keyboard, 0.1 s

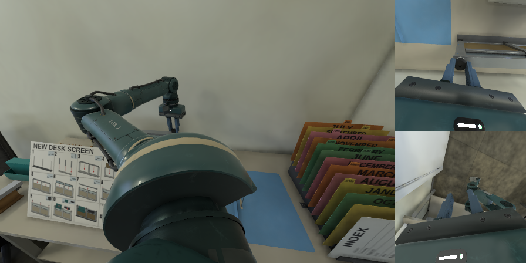R 310 296 -410, 0 100 0, -89 0 -45, 34. L -113 342 598, 1 100 -1, -95 1 31, 24. Base. Head 80 31. Camera 586, 0 51 86, 100 0 0

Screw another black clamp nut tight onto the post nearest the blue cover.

L> x6
